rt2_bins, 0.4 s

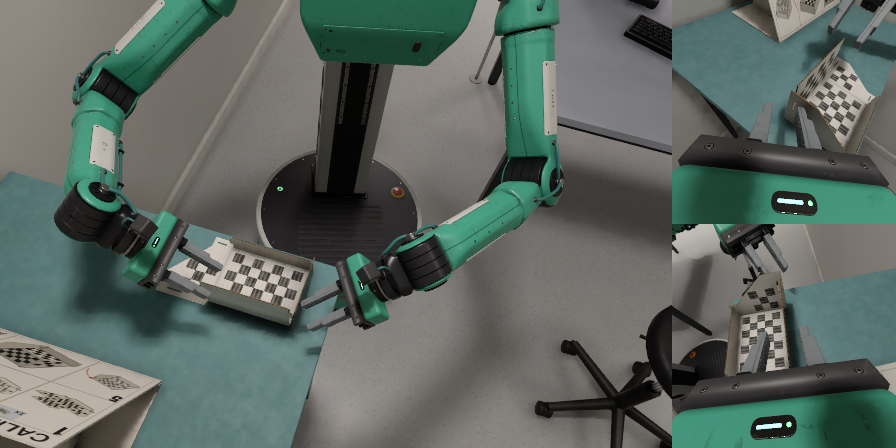R 592 -301 119, 23 78 -57, 96 -29 -1, 40. L 638 -128 85, 20 -82 -54, -97 -25 1, 31. Camera 962 -167 879, -53 9 -84, 3 100 9

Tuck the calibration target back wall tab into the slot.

0 125 135 102 129 127 125 161 128 128 128 128 128 128 184
